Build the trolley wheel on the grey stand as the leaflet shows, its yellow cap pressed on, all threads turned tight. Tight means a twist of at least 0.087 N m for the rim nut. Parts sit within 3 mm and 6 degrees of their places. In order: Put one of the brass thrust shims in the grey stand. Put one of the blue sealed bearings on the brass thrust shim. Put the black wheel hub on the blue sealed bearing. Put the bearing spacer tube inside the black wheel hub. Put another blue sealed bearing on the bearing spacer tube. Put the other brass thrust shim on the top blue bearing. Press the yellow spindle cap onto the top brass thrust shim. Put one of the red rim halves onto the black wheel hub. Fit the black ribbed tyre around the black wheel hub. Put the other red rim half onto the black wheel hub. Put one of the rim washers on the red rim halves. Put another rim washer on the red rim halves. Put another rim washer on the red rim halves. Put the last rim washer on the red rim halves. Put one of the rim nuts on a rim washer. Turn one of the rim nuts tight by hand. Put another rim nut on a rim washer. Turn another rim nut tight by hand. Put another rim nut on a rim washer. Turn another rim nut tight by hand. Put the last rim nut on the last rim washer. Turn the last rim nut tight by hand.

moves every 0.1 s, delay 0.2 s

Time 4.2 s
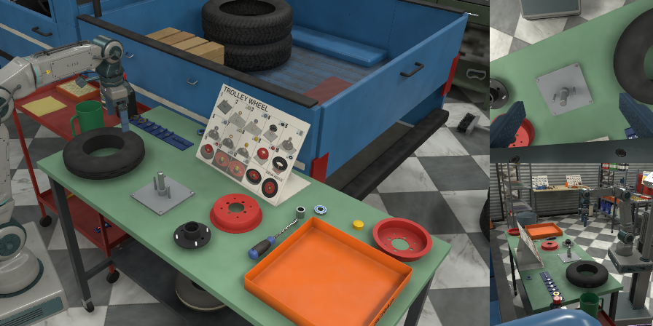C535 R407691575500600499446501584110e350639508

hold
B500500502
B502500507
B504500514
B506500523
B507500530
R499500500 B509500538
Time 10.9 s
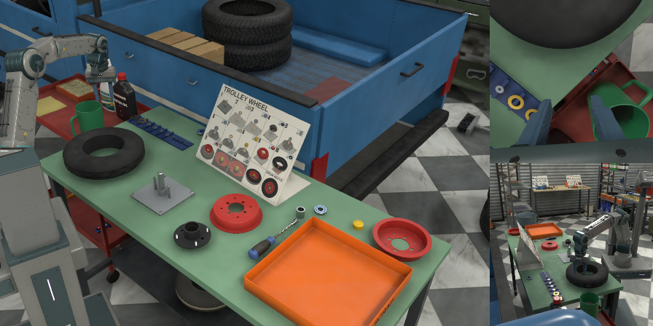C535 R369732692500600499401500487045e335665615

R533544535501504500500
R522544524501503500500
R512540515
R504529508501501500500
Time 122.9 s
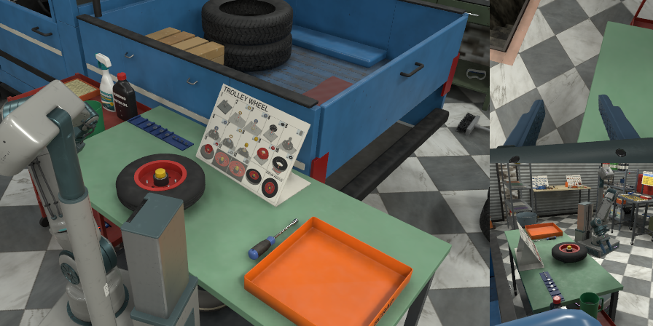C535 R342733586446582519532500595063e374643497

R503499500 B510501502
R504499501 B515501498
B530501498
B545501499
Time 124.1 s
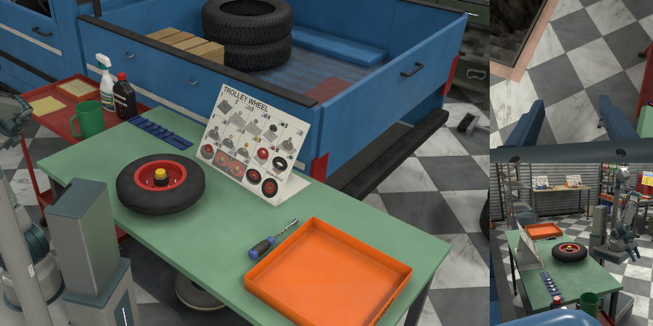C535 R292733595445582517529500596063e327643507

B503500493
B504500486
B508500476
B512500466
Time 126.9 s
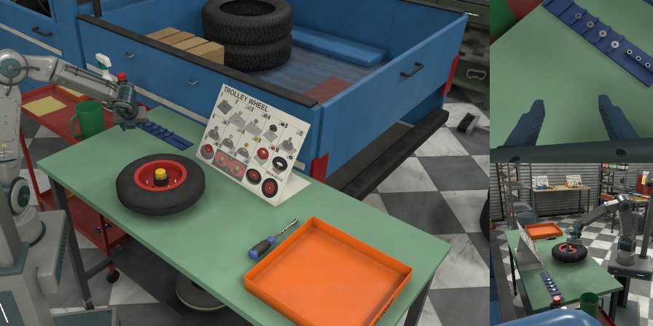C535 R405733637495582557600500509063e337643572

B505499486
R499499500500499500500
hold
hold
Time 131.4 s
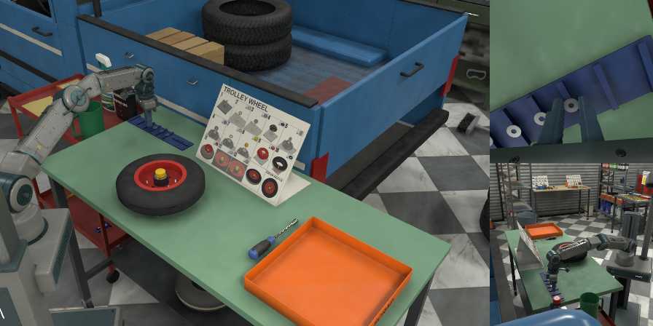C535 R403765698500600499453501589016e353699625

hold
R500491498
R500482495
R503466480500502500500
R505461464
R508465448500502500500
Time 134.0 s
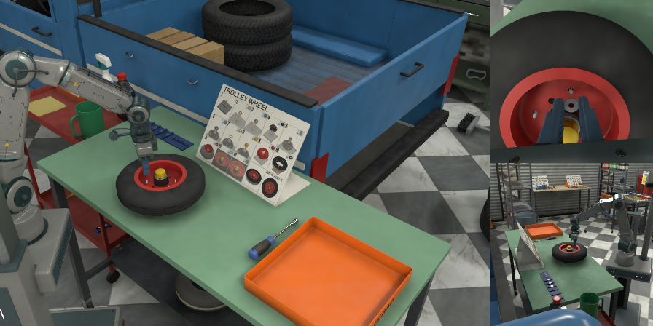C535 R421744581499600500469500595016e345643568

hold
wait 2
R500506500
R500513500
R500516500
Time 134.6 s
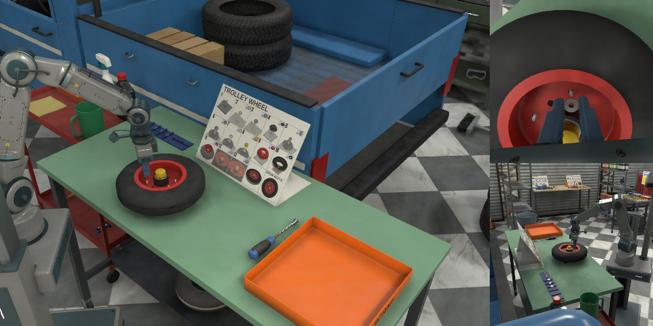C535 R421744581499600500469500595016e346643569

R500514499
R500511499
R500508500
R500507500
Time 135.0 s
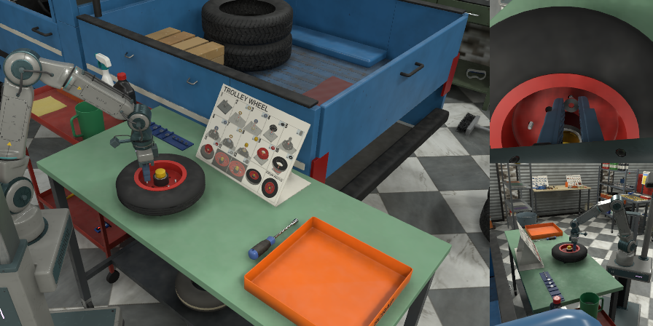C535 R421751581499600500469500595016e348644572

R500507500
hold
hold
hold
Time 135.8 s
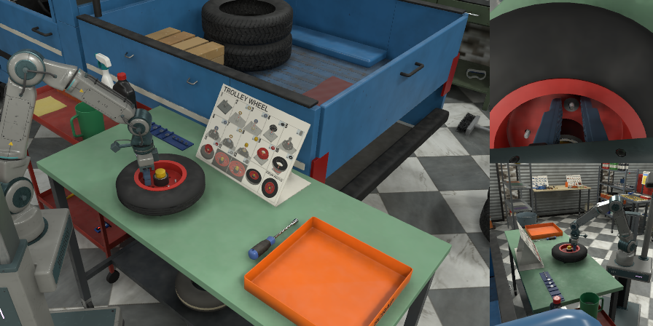C535 R421753581499600500469500595025e349645573

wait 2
R500492500
R500483500
R500470502
R499462506500498500500
R498458519500495500500
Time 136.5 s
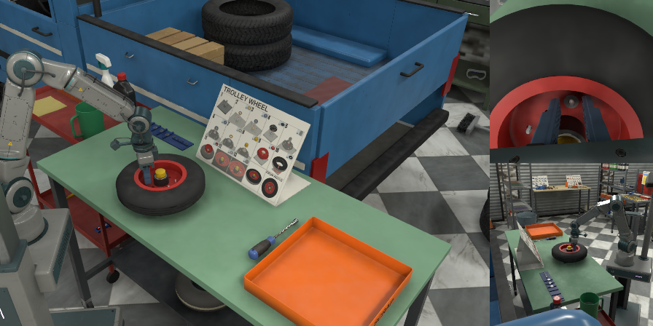C535 R421747581499600500469500595025e346643570

R497462534500492500500
R496474551500488500500
R494488563499485500500
R494500569499483500500e503513536
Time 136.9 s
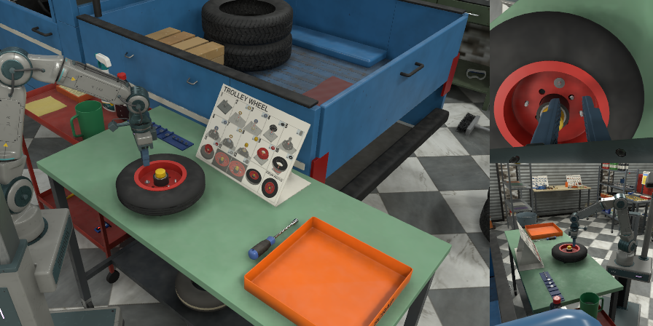C535 R420732594500600500459500591025e342642567

R494507570500483500500e505517539
R494511569501483500500
R494513568501484500500
R494513569500484500500
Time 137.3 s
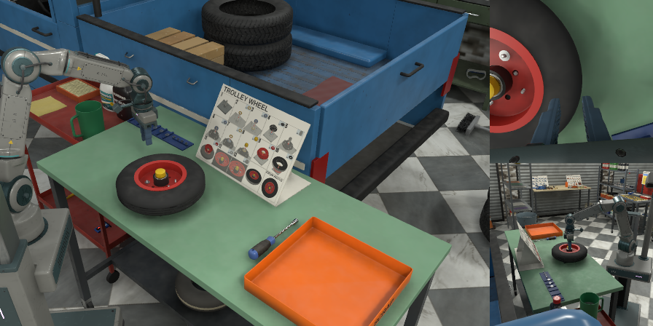C535 R418733618500600499441501581025e343648582

R494513569500484500500
R494513569501483500500
R494513568501483500500
R494514568501483500500
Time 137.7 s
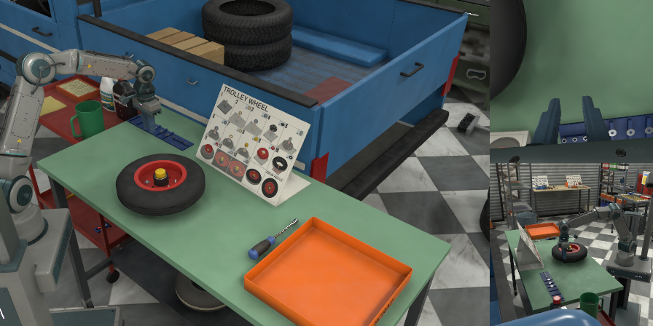C535 R415738646500600498424501565025e347659597

R495517567500484500500
R495521564501485500500
R496526558501486500500
R497529544501489500500
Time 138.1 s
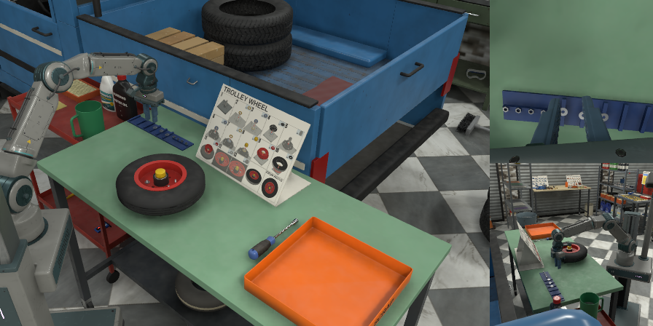C535 R412744674500600498411501545025e354676612

R498529530501493500500
R499523516501497500500
R501516507
R501508501
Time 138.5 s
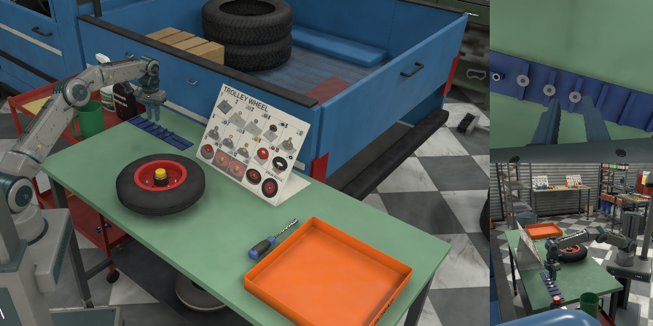C535 R410756690500600498405500533025e359692620

hold
hold
hold
hold
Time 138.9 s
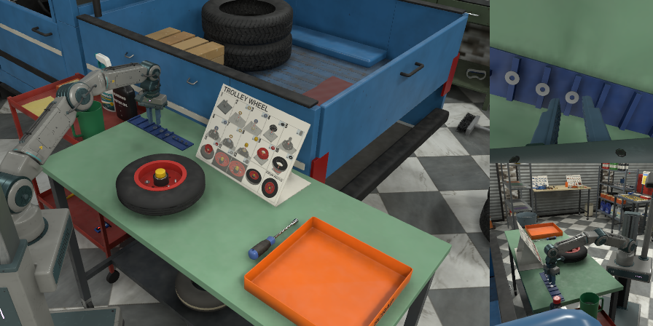C535 R410759691500600499405500532025e359693620

R500504500
R500508500
R500512501500499500500
R500513500
R500511500
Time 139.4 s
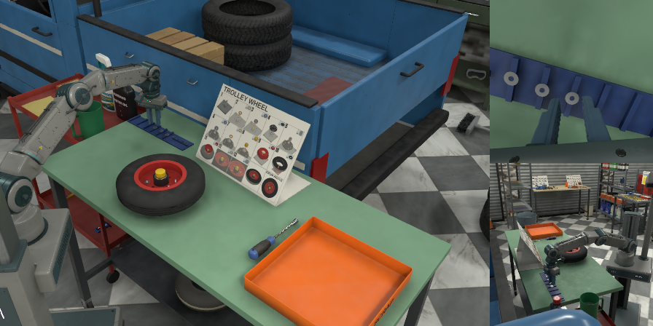C535 R411761691500600499405500532025e359693621

R500507500
hold
hold
R500500500500500500487
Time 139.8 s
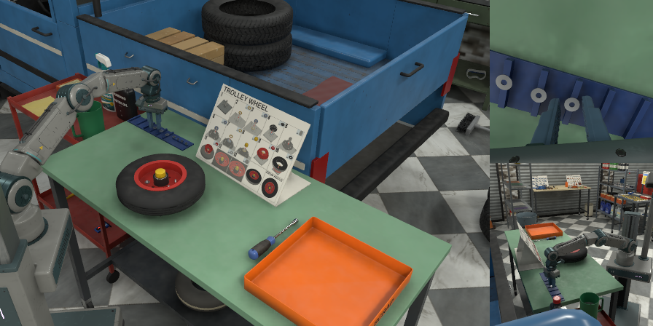C535 R411765691500600499405500532025e359694621

hold
hold
hold
hold
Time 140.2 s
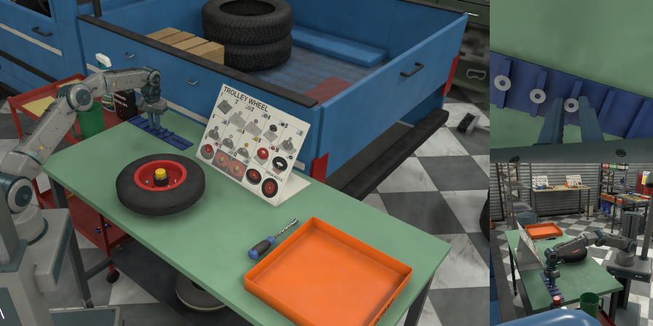C535 R410765691500600499405500532016e359694621

hold
R500492499
R501483496
R503467482500498499500e491473490
R506459466e487457482
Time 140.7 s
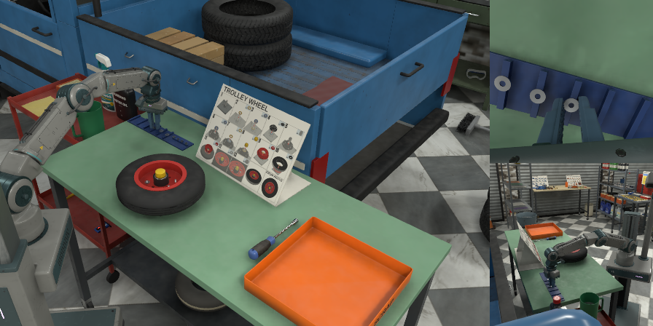C535 R411763691500600499405501532016e359693621

R508463451500498500500e486448473
R511470441
R512477434500498500500
R512481432499497500500
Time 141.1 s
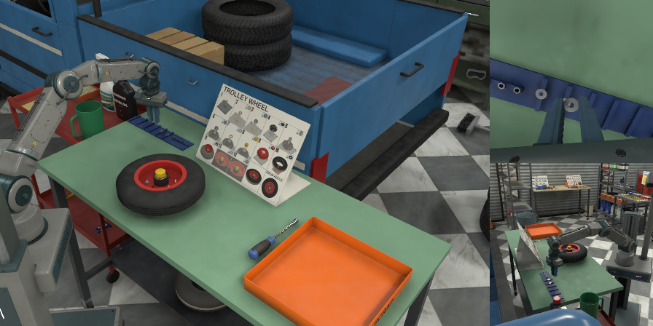C535 R415747670501600500404501530016e354674610

R512483431499497500500
R512484431499498500500
R513485431500498500500
R513485432499497501500
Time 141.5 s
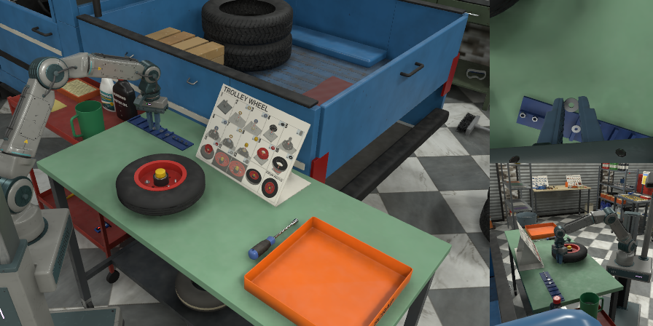C535 R419741645501600500404501526016e351657594

R513485431499497501500
R513485431499498500500
R512484431500498500500
R512485432500497500500
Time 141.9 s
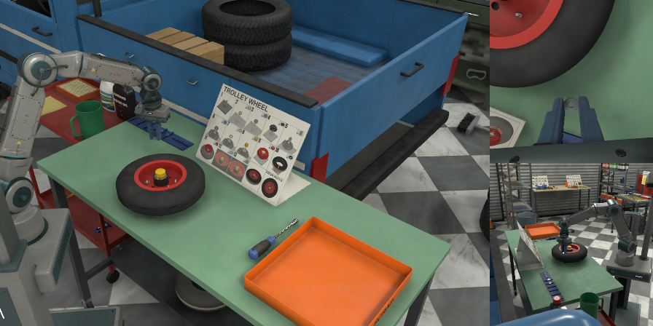C535 R425735617500600500403500523016e351648578

R513488431
R513493432499498500500
R512504435499498500500
R511516442499498500500e507500491
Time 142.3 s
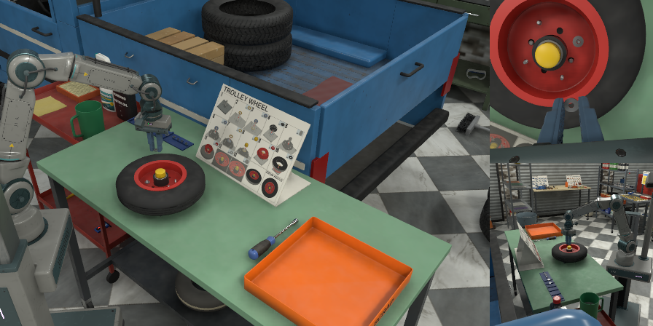C535 R430730589500600500402500519016e350643565

R508527458500498500500
R505532475
R502528488
R501519496
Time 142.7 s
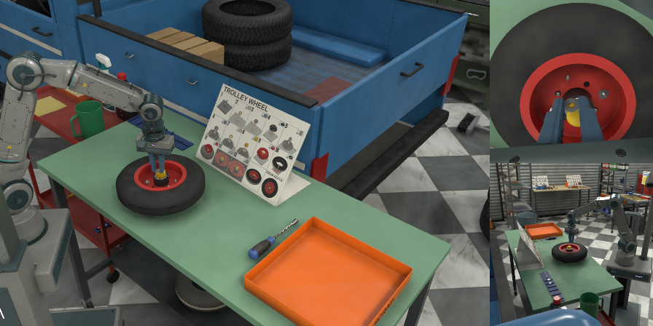C535 R434739571499600500401499517016e354644563

R500509500
hold
hold
R500499500
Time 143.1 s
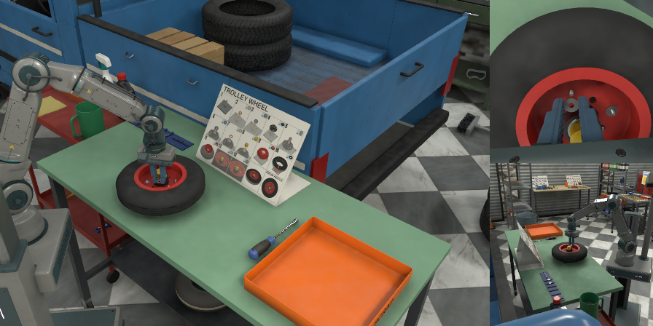C535 R434744570500600500401500517016e356645565

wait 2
R500507500
R500513500
R500516500
R500514499
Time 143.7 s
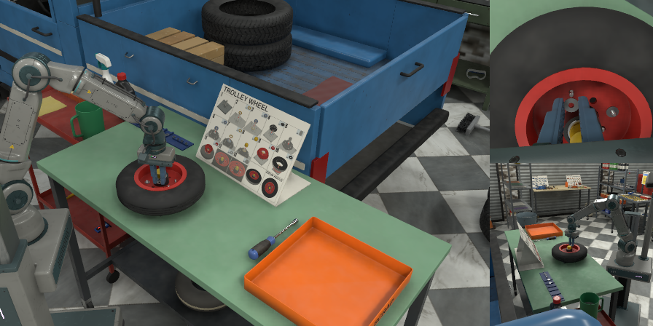C535 R434747570500600500401500517016e357645565

R500511499
R500508500
R500507501
R500507500
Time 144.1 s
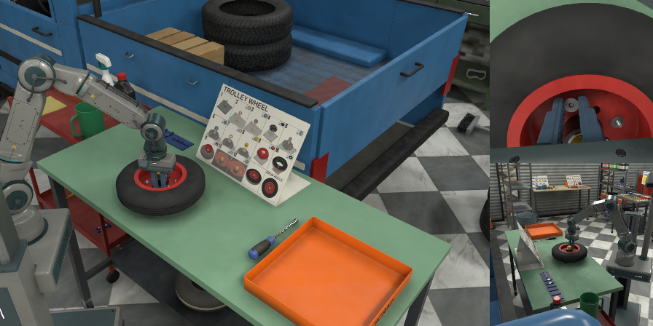C535 R434752570500600500401500517016e359646567

hold
R500501500
hold
hold
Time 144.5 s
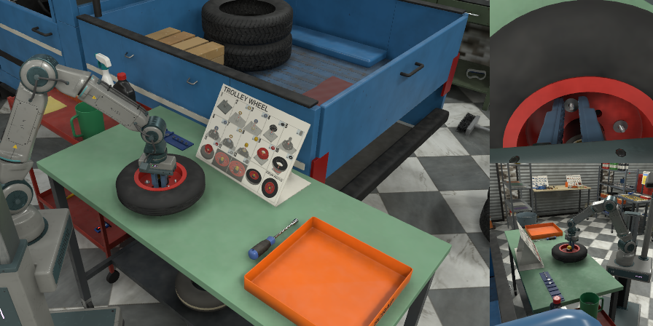C535 R434753570500600500401500517016e360647567

R500500500499500501510
R500500500499500501509
R500500500500500500500
hold
hold
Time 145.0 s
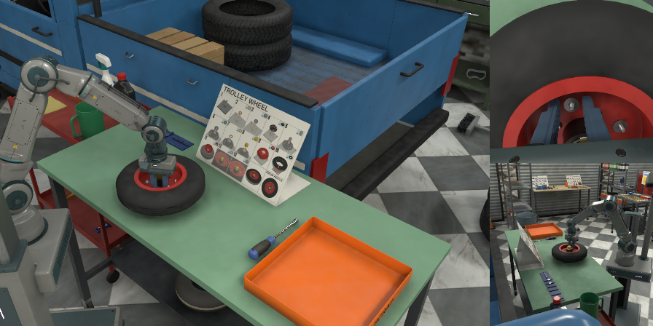C535 R434753570499600499401499517025e360647568

hold
R500492500
R500483500
R499470502
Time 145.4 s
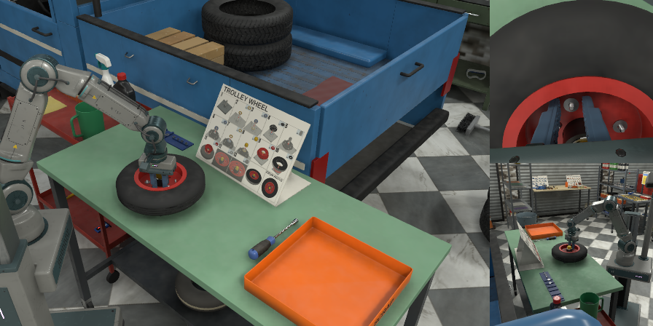C535 R434752570499600499401499517025e359647567

R499461506
R498458519500501500500
R495463535
R493477553500502500500
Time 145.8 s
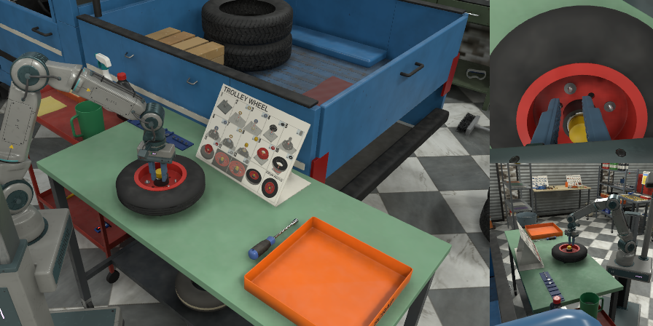C535 R433736575500600500402500518025e353644564

R492491564500502500500
R491505569500503500500
R491511570500503500500
R491515569500503500500
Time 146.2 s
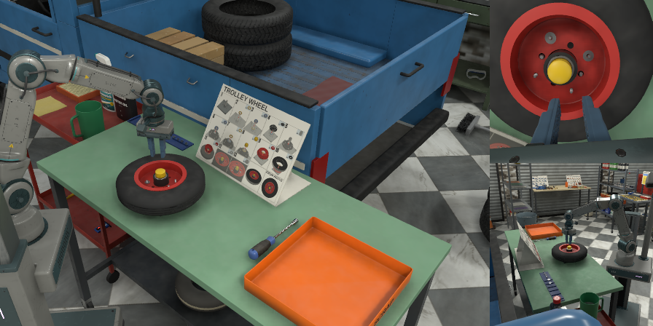C535 R430732597500600499402500520025e351645570

R491515569500502500500e504519539
R491516569500502500500
R491516569501503500500
R491516568501503500500
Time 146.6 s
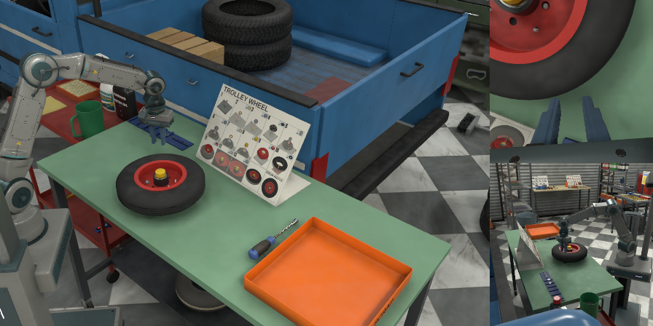C535 R426738625500600498403500524025e353652586

R492516568501503500500
R491516569
R491517568500503500500
R491518566
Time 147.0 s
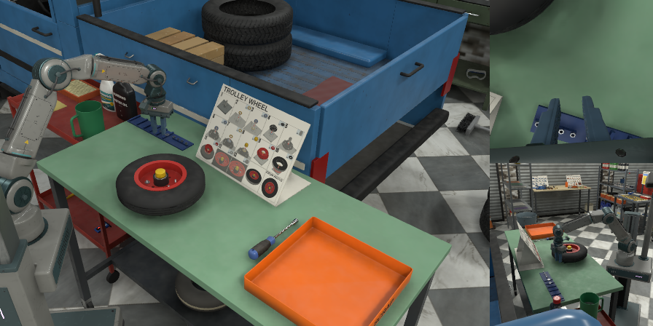C535 R422745653500600499404500528025e355664601

R492520562500503500500
R494521551
R496520538501502500500
R498517523
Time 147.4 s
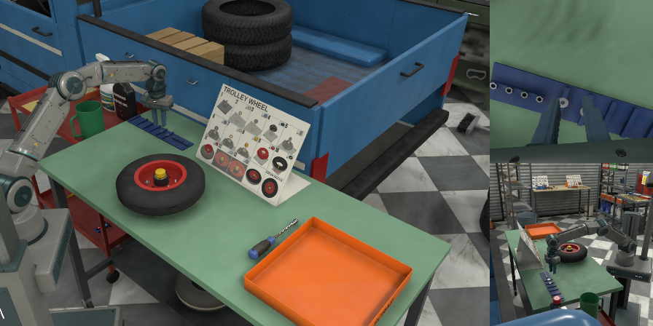C535 R418754680500600498405500531025e360683614

R500513512
R500507504
hold
hold
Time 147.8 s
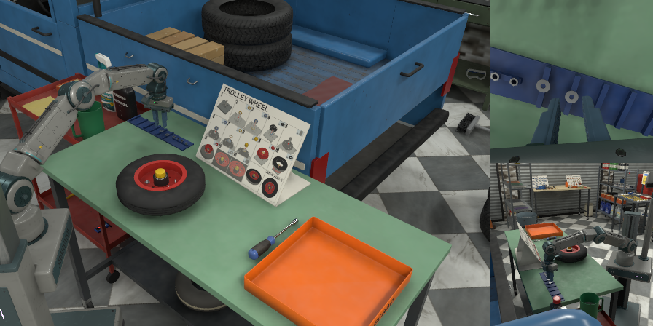C535 R418759685500600498405500532025e362691618

hold
hold
R500504500
R500508500
R500512500500500499500
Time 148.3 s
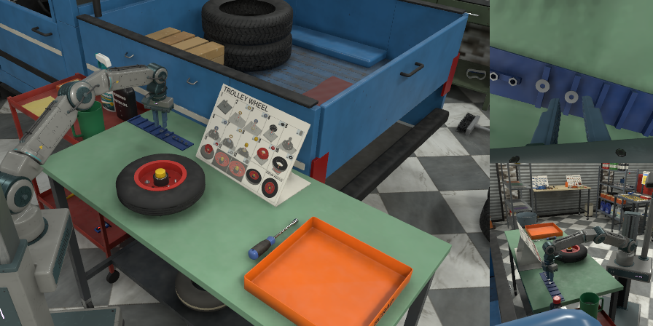C535 R418759685500600499405500532025e362690618

R500512500
R500510500
R500507500
R500504500
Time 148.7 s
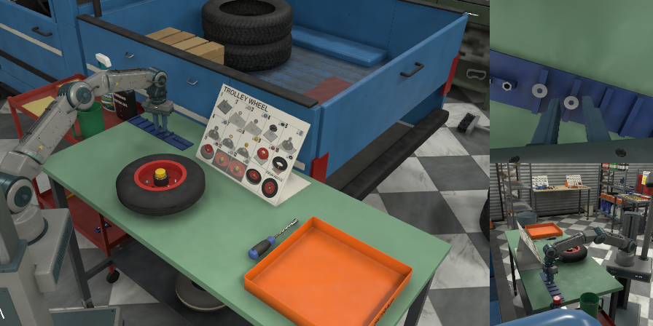C535 R418764685501600499405501532025e361691619

hold
hold
R501500499500500500487
hold
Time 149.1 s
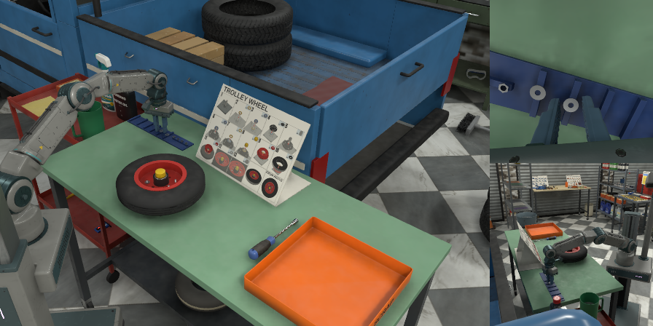C535 R418765685501600499405501532025e361692619

hold
hold
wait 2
R500493499
R501484497500500500500
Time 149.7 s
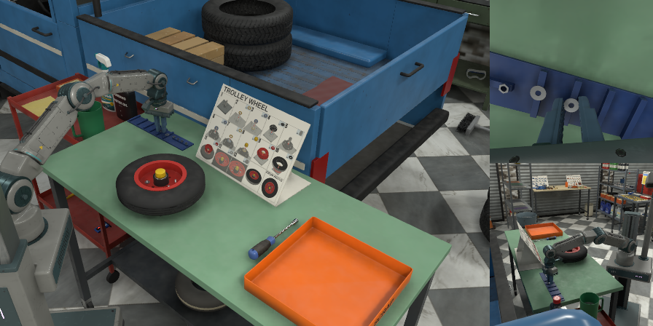C535 R418765685501600499406501533016e361692619

R504470485500503500500
R507462471500506500500e492468485
R511466457500511500500e489461479
R513472446500514500500e489459475
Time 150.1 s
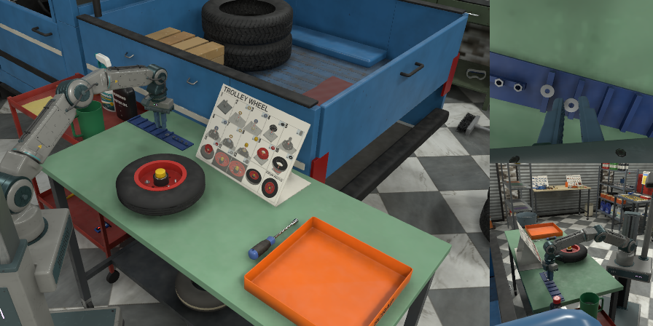C535 R420755679501600499407501537016e360684615

R515478438500516501500
R516482437500516501500
R516486437499517500500
R517488436499517500500
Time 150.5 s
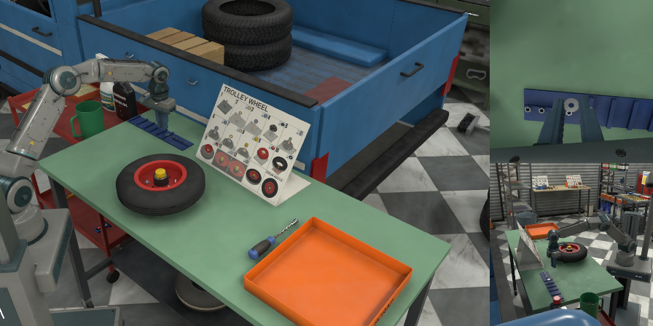C535 R427745653500600500418500558016e357668604

R516488436499517500500
R517488435499516500500
R517488436500516500500
R516488436500517500500e501486479
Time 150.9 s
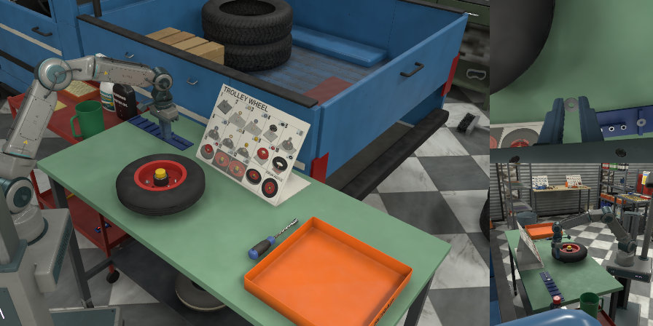C535 R433740630500600499432501573016e356658593

R516489435500517500500
R516491436499517500500
R516497438499516501500
R515504443500515501500
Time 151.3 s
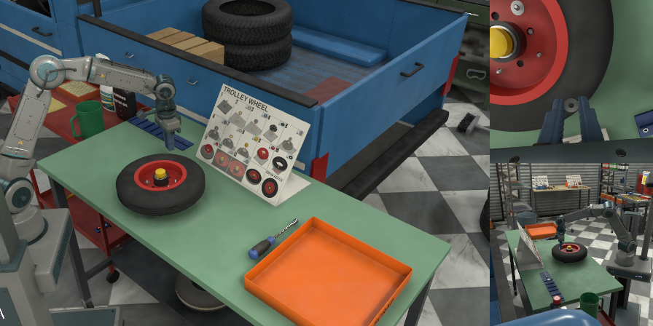C535 R440736600500600499454500589016e357653584

R512513455500512500500
R508518468500508500500
R504519483499504500500
R502514493
